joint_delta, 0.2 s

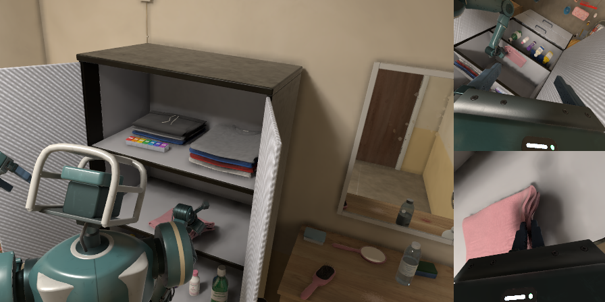R joints 20 -8 27 125 152 98 20, 431 -429 864, 43 -47 -77, -85 -50 -16, 10. L joints 130 63 -86 103 -41 88 -160, 363 187 1213, 11 -62 -78, 61 66 -44, 110. Torso joints 325. Camera -732 6 1799, 83 -38 -41, -38 -92 8

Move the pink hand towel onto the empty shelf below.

R496502548516521499417496 L500501500500500500500500
